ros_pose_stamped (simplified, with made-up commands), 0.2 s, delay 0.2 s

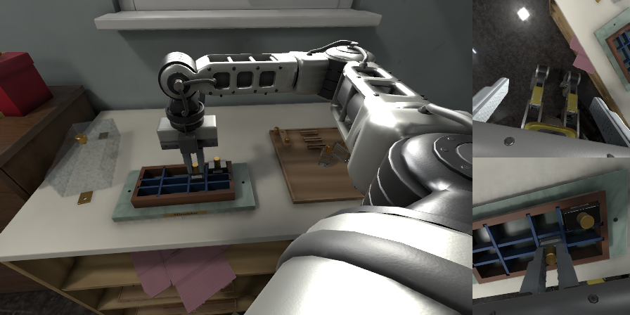R 404 -240 91, 0 0 -100, -65 -76 0, 14. L 360 99 379, 0 0 -100, 0 -100 0, 110. Base. Head -46 42. Camera 98 -60 427, 52 -53 -67, -72 -70 0
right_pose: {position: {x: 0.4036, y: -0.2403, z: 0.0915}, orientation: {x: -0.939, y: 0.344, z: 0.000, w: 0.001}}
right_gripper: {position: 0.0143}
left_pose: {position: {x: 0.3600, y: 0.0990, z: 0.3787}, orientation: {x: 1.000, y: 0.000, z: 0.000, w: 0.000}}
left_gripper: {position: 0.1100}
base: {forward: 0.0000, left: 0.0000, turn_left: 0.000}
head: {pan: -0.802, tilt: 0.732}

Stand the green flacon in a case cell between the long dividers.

right_pose: {position: {x: 0.4037, y: -0.2401, z: 0.0775}, orientation: {x: -0.940, y: 0.340, z: 0.000, w: 0.001}}
right_gripper: {position: 0.0000}
left_pose: {position: {x: 0.3598, y: 0.0990, z: 0.3785}, orientation: {x: 1.000, y: 0.000, z: 0.000, w: 0.000}}
head: {pan: -0.800, tilt: 0.732}
